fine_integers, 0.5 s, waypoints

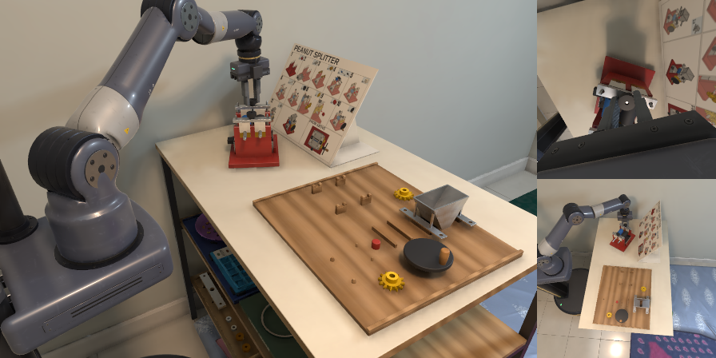R 649 267 1002, 1 1 -100, 100 -10 1, 26. Base. Camera -72 -686 1423, 54 67 -51, 76 -65 -3
64893,26682,100228,-23259,-21064,-181,2647,0,0,0

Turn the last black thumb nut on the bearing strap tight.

64769,26641,100208,-30532,-7141,-111,0,-11,-9,-2
